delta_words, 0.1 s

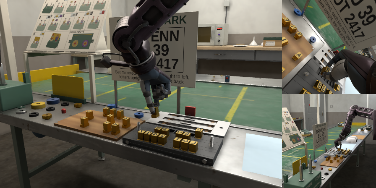R 33 177 556, 12 98 -17, 50 9 86, 5, tips 12 25 105, 14 50 106, 5 37 55, -8 35 50, -18 35 45. Base. Camera 242, 0 24 97, 100 1 0

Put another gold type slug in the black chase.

R right 49 near 25 tipnear 3 tipright 2 close 5t502509498i500492498m500500501r499501499l500499500 B500500500
